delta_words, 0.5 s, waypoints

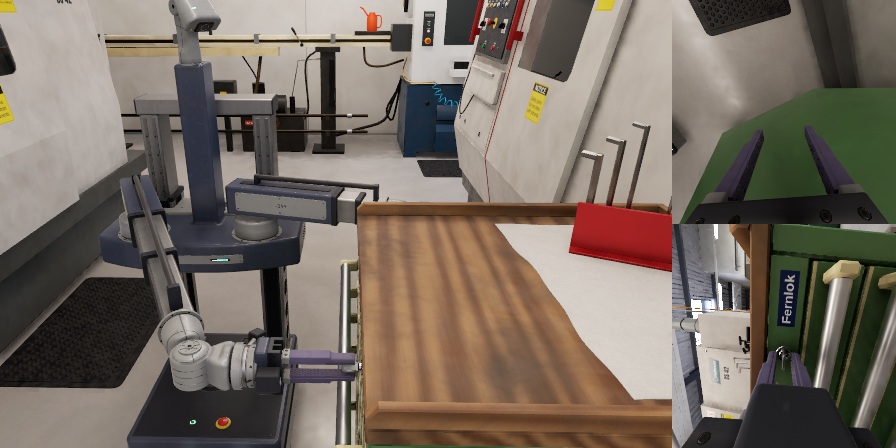R 16 501 607, 100 0 -2, 0 100 1, 20. L 311 725 1202, 33 94 -8, 89 -34 -30, 59. Camera 1472, 0 40 92, 100 0 0

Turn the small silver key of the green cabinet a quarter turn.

R left 55 away 1 tipaway 0 open 17 L right 0 tipaway 0
